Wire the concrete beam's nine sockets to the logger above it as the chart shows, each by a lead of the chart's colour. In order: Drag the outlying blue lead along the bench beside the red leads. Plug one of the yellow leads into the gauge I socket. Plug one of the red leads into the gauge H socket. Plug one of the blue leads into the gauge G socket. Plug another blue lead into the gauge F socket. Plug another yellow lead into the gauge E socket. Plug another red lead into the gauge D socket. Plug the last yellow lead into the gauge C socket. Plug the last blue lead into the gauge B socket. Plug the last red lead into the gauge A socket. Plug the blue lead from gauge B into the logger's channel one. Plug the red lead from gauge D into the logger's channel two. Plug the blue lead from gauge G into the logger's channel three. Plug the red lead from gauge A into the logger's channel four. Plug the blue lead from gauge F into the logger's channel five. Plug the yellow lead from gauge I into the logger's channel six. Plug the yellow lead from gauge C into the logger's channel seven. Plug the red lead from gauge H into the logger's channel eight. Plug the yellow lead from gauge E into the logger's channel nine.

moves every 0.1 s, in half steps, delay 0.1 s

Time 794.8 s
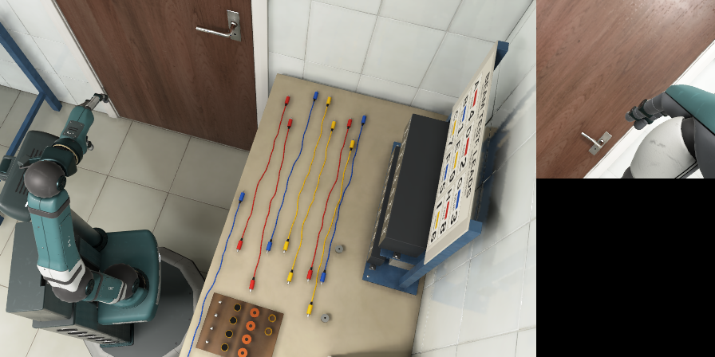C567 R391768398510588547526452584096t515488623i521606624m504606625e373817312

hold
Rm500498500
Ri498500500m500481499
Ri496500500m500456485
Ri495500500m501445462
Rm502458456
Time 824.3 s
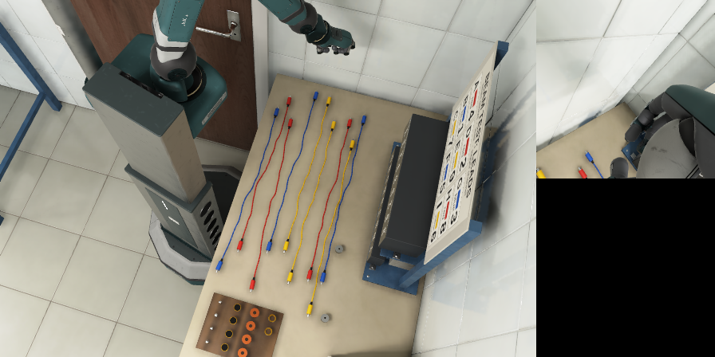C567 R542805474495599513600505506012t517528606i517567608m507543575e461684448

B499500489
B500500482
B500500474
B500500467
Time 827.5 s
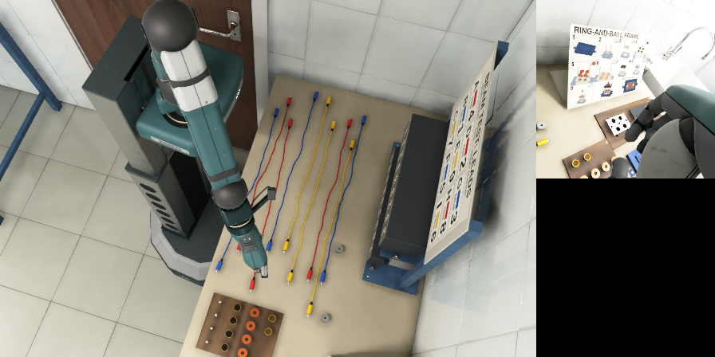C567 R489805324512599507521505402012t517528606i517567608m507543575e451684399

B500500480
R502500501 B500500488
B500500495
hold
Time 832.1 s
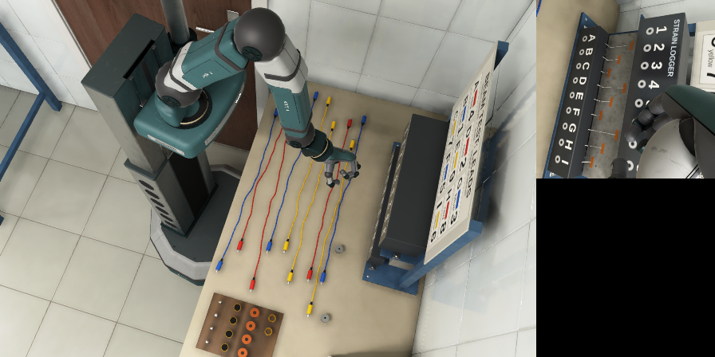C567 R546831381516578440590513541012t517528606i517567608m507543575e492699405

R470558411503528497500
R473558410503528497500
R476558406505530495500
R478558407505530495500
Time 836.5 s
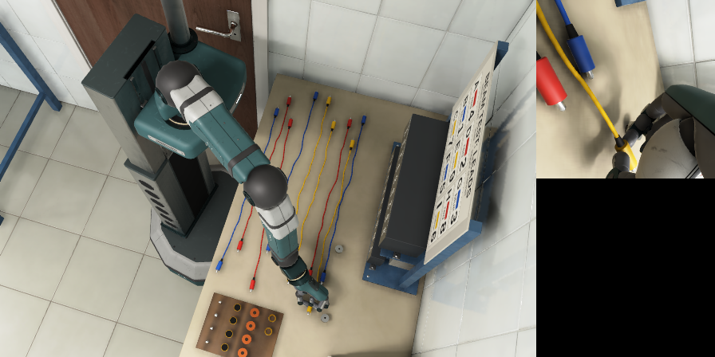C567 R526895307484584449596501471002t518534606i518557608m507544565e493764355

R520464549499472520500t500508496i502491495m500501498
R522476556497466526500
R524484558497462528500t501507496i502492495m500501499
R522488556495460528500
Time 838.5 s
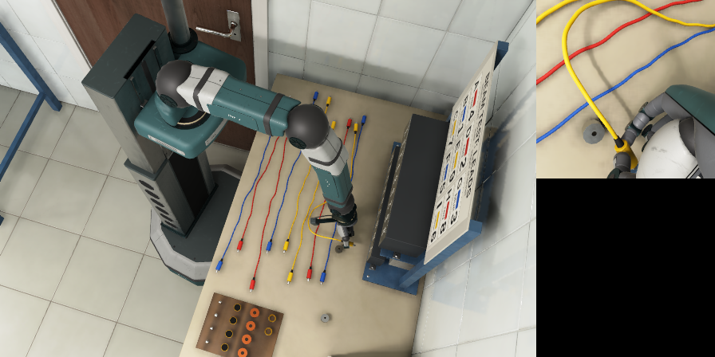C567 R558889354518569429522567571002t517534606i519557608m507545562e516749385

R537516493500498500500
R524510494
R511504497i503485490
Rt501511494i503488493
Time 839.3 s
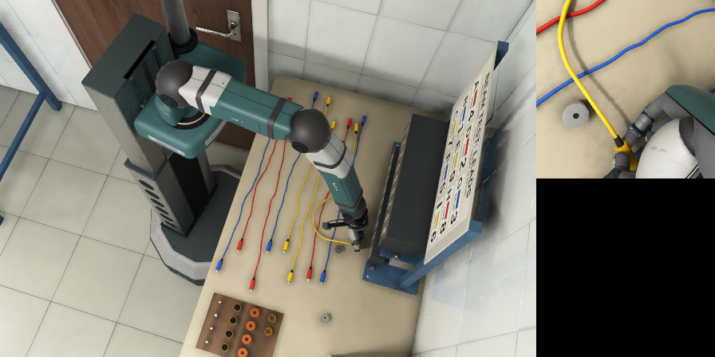C567 R565892352518569430521567571002t518534606i518557608m507545562e518756386

R505498497499498498500
R509498496495496495500
R512498495
R509500496
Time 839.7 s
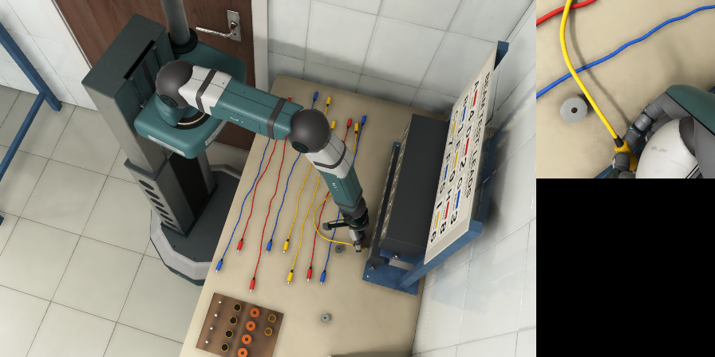C567 R566892352521567429521568570002t518534606i518557608m507545562e518756386

R509500496
R509500498
R511498497
R511498497
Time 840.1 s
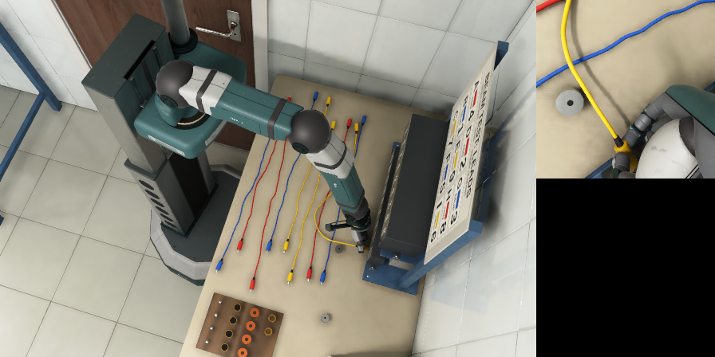C567 R568892351521567429521568570002t518534606i518557608m507545562e518757386

R514498495t501509496i502490494
R514498495t501510495i503489493
R512498495t500512494i502487492
Rt500514493i502486492
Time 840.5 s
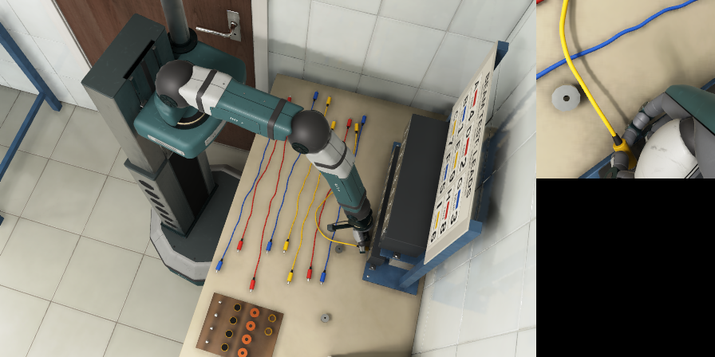C567 R570891351521567429521568570002t520534606i522556607m507545562e518758386

R507500498500500500500t499516491i498486491
Rt500517491
Ri503484489
Rt500516491
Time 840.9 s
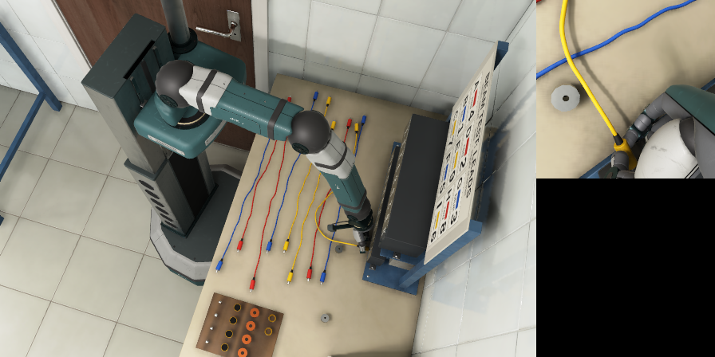C567 R570892351521567429521568571002t520534606i518557608m507545562e518759386

hold
R510494494
R512494493
R517492490
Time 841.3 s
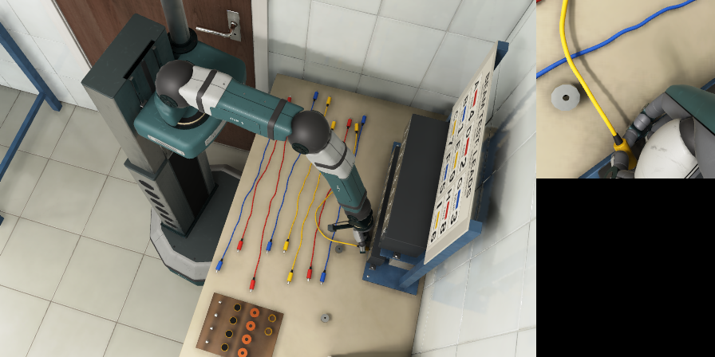C567 R570892351521567429521568571002t520534606i519557608m507545562e518759386

R519492491
R519492491
hold
hold
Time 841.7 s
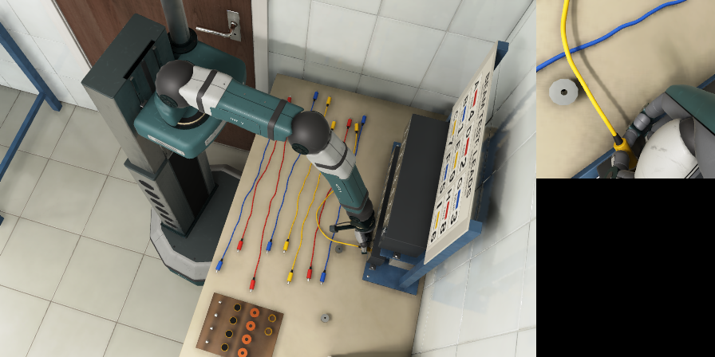C567 R571892350521567429521568571002t520534606i519557608m507545562e518759386

R505498497t500510496i502490494
R499500502t500502499i500498499
R498502501t500498500i499502500
R498502501t500496500i499504500
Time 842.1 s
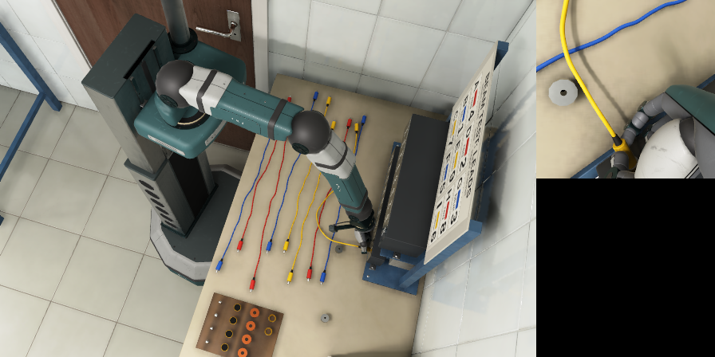C567 R571891350522567429521568570002t519534606i520557608m507545562e518759386

Rt499492500i499509500m500499502
Rt498493500i498509500m500499506
R498500499t498496500i498506499m500498507
Rt499500500i499501499m500499507
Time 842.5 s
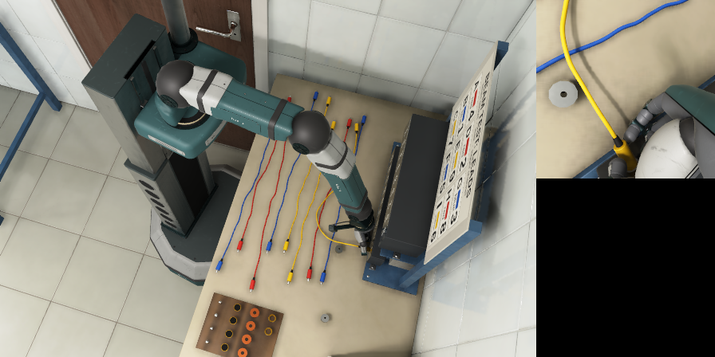C567 R571892351522567429522568570014t518526606i518566608m507544566e518759386

Rt500502500m499500506
hold
R493492504t500501500m500501503
R482478512
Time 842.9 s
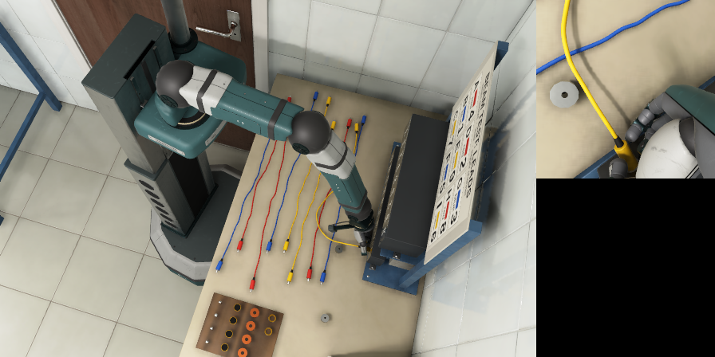C567 R570892351521567429522568570013t518527606i517567607m506543573e518759386

R463464515501506496500
R438452508503518490500
R419446493502534484500
R406450479505544481500
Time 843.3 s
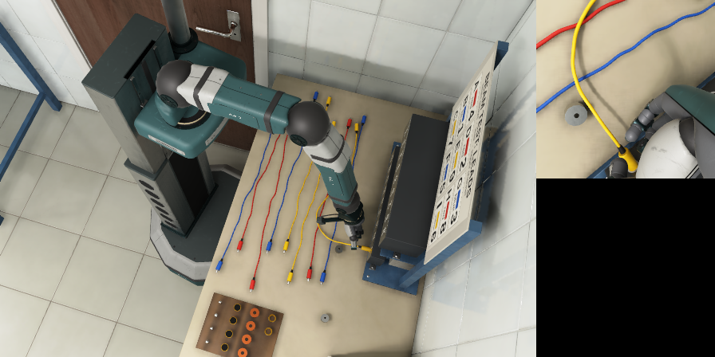C567 R560883353518567428531566568013t518527606i517567607m507544574e516748386

R402462471506550477500
R405476468505552474500
R408488467505552474500
R412496466507552475500
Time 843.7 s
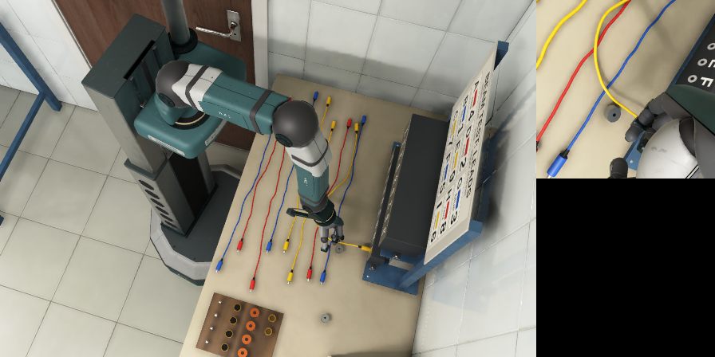C567 R540876347503568426565555553013t518527606i517567607m507544574e509737379

R414500466507552475500
R413504468505552472500
R413506468503552472500
R415508469503550472500
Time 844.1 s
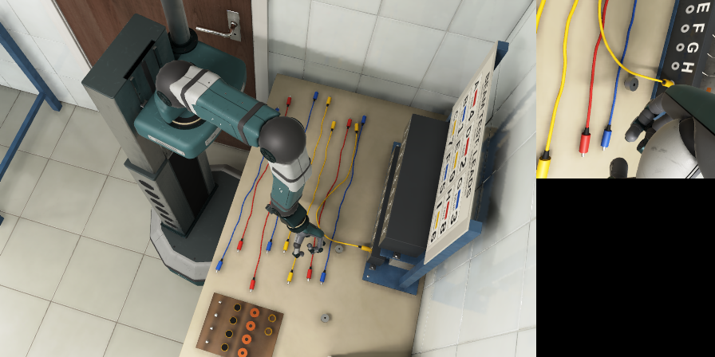C567 R521876341489572432590537524013t518527606i517567607m507544574e502737370

R414510466503550472500
R411512468502550471500
R408514465502550471500
R406518464499550473500
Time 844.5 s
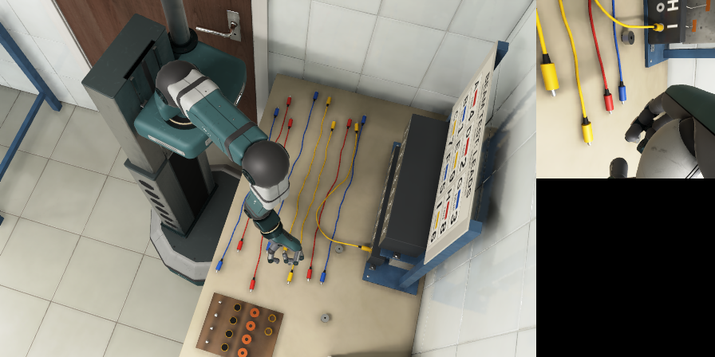C567 R503879335480577440598516489013t518527606i517567607m507544574e493742359

R409522463500546477500
R419524463498538483500
R438526469499528489500
R461526475499516496500
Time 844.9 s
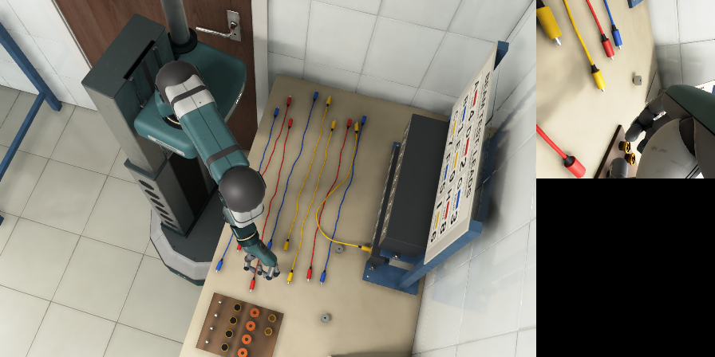C567 R485883328475581447591501459013t518527606i517567607m507544574e481751348

R480520482498508499500
R492510492
R497502497
hold
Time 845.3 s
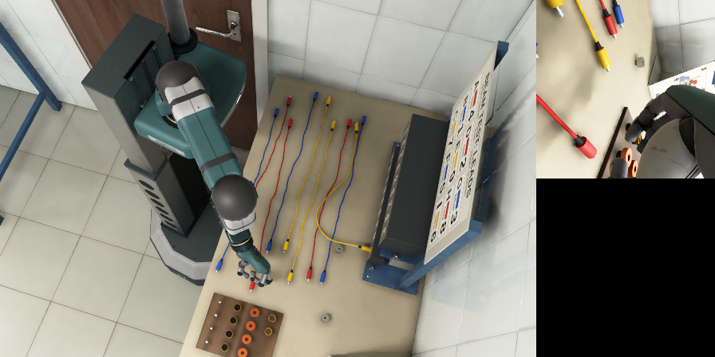C567 R481887325473581448589500454013t518527606i517567607m507544574e476756345

hold
R500512500
R500524500
R500536500
R500540500
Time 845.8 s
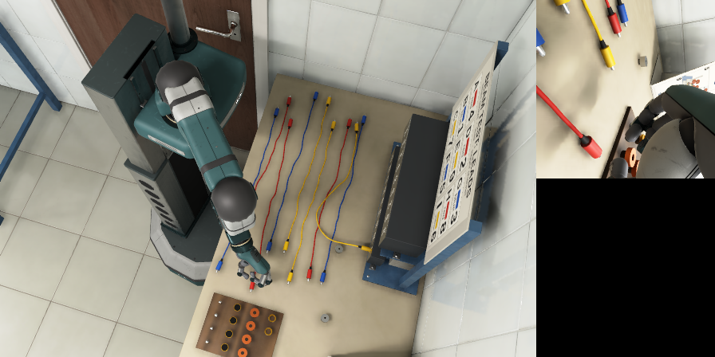C567 R481889325473581448589500454013t518527606i517567607m507544574e476758345

R500538500
R500532500t500504500i501496500
R500524500
R502516501t500504500i500496500
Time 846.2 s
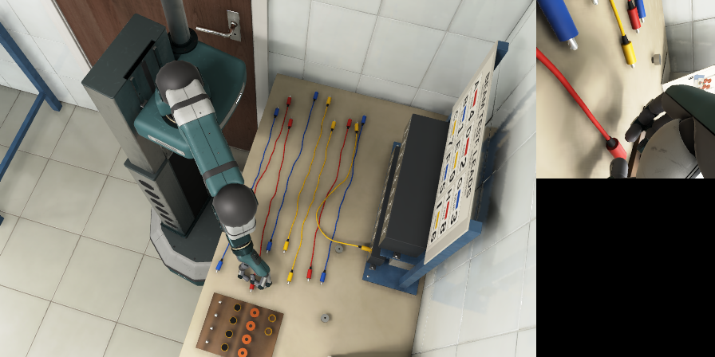C567 R481897325473581448589500454012t518528606i518566607m507544574e476767345

R502510501i500496500
Rt500502500i500496500
Ri500496501
Rt500503500i500496500
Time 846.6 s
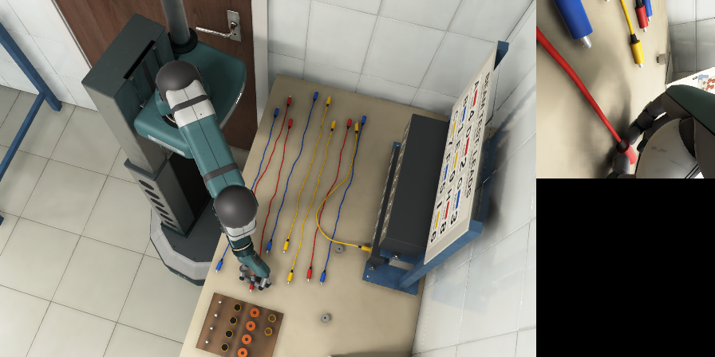C567 R481900325473581448589500454005t517532606i518561607m507544574e476769345

Rt500501499i500498499
R498502501t501508496i501493496m500500497
Rt502513493i503487492
Rt502514493i503486492m500500497
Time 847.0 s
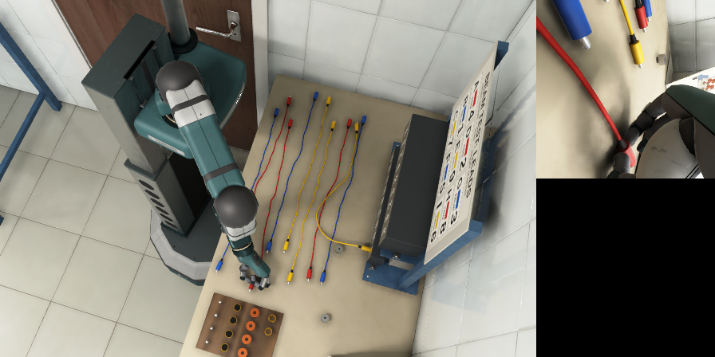C567 R481900325473581448589500454003t517534606i518559607m507544574e476769345

Rt502515492i503484491m500500497
Rm500500497
Rm500500497
Rm500500497
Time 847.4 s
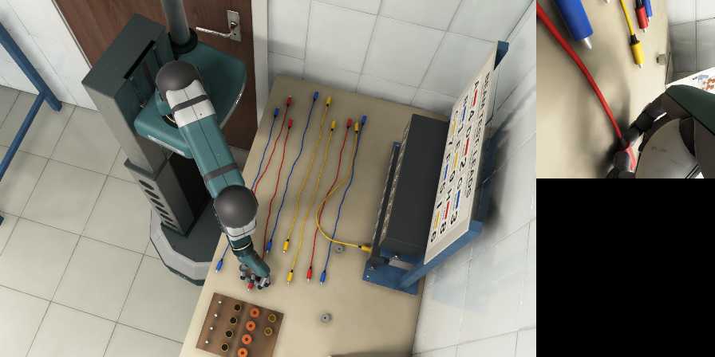C567 R481900325473581448589500454002t518534606i518559607m507544569e476769345

hold
R501496498m500500497
R500480500
R505464504499496502500t501512493i503487492m500500497
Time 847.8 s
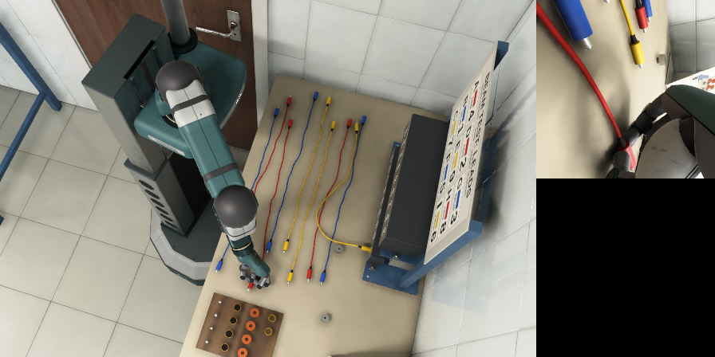C567 R481899325473581448589500454002t518534606i518559608m507544566e476767345

R519452515500488506500t500508496i502491495m500500497
R533452530501480511500t500506497i502493496m500501498
R549464542502470515500t500507497i502492496
R559478551501462519500
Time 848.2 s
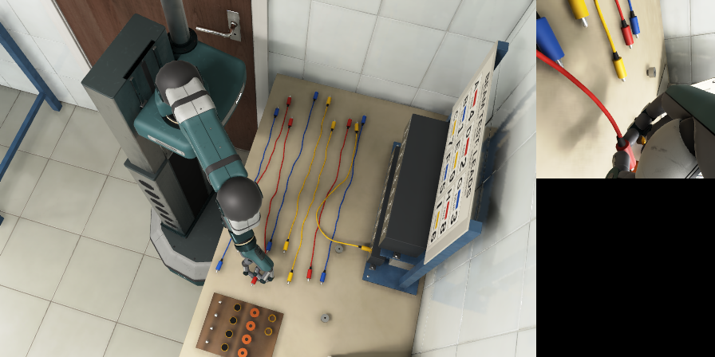C567 R485890328474580446592504461002t518534606i519559608m507544563e480759347

R562486554500458523500
R563492552500456523500t500506497
R561496552498456522500t500508496i501491495
R559498551498456522500t500507497i501492495
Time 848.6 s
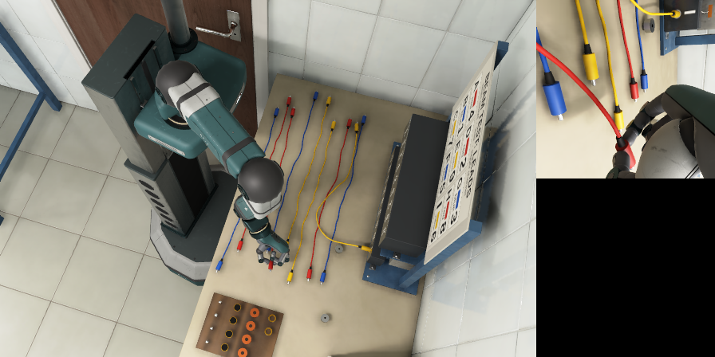C567 R497887339479576439598519490002t518534606i519558608m507545562e492752355

R557498549498456522500t500506497
R558498547496456522500t500508497i501491495
R558496545496456522500t500508496
R559496543496456522500
